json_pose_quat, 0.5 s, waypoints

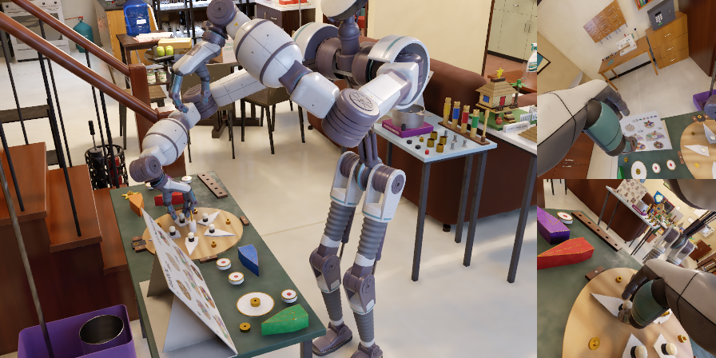R 610 -307 854, 0 1 -100, -100 6 0, 24, tips 21 36 154, 29 80 155, 6 80 155. L 694 7 1371, -1 0 -100, -100 0 1, 50, tips 22 -23 153, 30 -93 155, 6 -93 154. Camera 1435 1262 1819, -56 -70 -43, -77 64 -3
{"right": {"position": [0.610, -0.307, 0.854], "rotation": [0.003, -0.686, 0.727, 0.002], "gripper": 0.024, "thumb": [0.021, 0.036, 0.154], "index": [0.029, 0.080, 0.155], "middle": [0.006, 0.080, 0.155]}, "left": {"position": [0.694, 0.007, 1.371], "rotation": [0.003, 0.707, -0.707, -0.002], "gripper": 0.050, "thumb": [0.022, -0.023, 0.153], "index": [0.030, -0.093, 0.155], "middle": [0.006, -0.093, 0.154]}}

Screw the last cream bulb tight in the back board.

{"right": {"position": [0.610, -0.307, 0.852], "rotation": [0.004, -0.680, 0.733, -0.002], "gripper": 0.012, "thumb": [0.021, 0.042, 0.154], "index": [0.029, 0.074, 0.155], "middle": [0.006, 0.074, 0.155]}, "left": {"position": [0.693, 0.006, 1.371], "rotation": [0.001, 0.708, -0.706, 0.000], "gripper": 0.051, "thumb": [0.022, -0.022, 0.154], "index": [0.030, -0.094, 0.154], "middle": [0.006, -0.093, 0.155]}}
